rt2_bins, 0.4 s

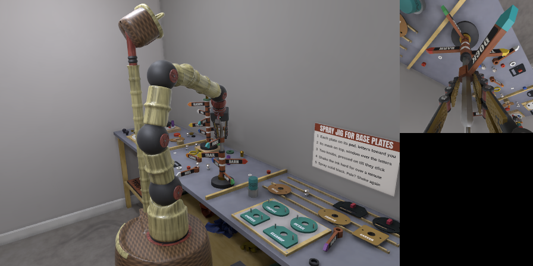R 412 398 282, 20 42 -89, -90 43 0, 30. Base. Camera -120 -1066 761, 26 92 -28, 96 -28 -5

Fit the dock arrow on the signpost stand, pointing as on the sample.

0 128 128 96 128 128 128 214 128 128 128
